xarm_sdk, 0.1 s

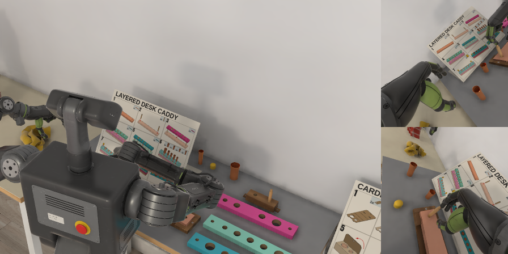R 411 103 108, 12 10 -99, 79 59 16, 28, tips 15 26 124, 24 70 125, 6 68 125, -10 40 66, -21 39 59. L 442 403 182, 26 -24 -94, -77 54 -35, 70, tips 15 -5 124, 24 -89 125, 6 -90 125, -10 -40 66, -21 -39 59. Base. Camera -853 -616 1300, 78 28 -57, 36 -93 4
right.set_servo_cartesian([411.0, 103.0, 107.8, 171.0, -0.1, 127.0])
right.set_gripper_position(249)
right.move_thumb(15.1, 25.8, 124.3)
right.move_index(23.7, 69.6, 125.0)
right.move_middle(5.9, 68.3, 125.4)
right.move_ring(-9.9, 40.2, 65.8)
right.move_little(-21.5, 38.8, 59.5)
left.set_servo_cartesian([441.8, 403.1, 182.4, -159.4, -2.5, -126.1])
left.set_gripper_position(616)
left.move_thumb(15.0, -4.6, 124.4)
left.move_index(23.9, -88.8, 125.3)
left.move_middle(5.8, -89.6, 125.3)
left.move_ring(-9.7, -40.1, 66.3)
left.move_little(-21.2, -39.5, 59.2)
base.move(0.0, 0.0, 0.0)

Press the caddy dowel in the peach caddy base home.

right.set_servo_cartesian([410.5, 101.3, 95.9, 171.9, 0.1, 126.9])
right.set_gripper_position(240)
right.move_thumb(14.4, 25.4, 124.6)
right.move_index(23.6, 67.8, 126.0)
right.move_middle(5.9, 69.0, 125.4)
right.move_ring(-9.9, 40.3, 66.0)
right.move_little(-20.9, 39.4, 59.7)
left.set_servo_cartesian([442.2, 403.2, 182.3, -159.5, -2.4, -126.1])
left.set_gripper_position(621)
left.move_thumb(15.1, -3.9, 124.4)
left.move_index(23.7, -88.4, 125.3)
left.move_middle(5.8, -89.7, 125.3)
left.move_ring(-9.8, -40.8, 66.0)
left.move_little(-20.9, -39.5, 59.3)
base.move(-0.2, -0.1, 0.0)
